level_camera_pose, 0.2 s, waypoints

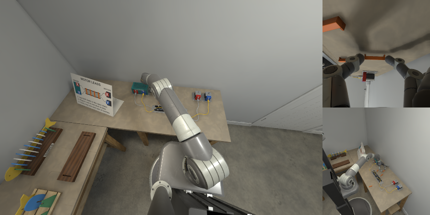R 44 862 699, 61 79 5, -6 -2 100, 50, tips 0 -41 175, 30 126 156, 0 32 178, -30 126 156. Base. Camera 1693, 0 85 53, 100 0 0
R511716425561579505494498600050t500500500i500500500m500500500r500500500 B500500500

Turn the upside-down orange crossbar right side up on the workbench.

R511717424564577505494498600047t500501499m500499500r500502498
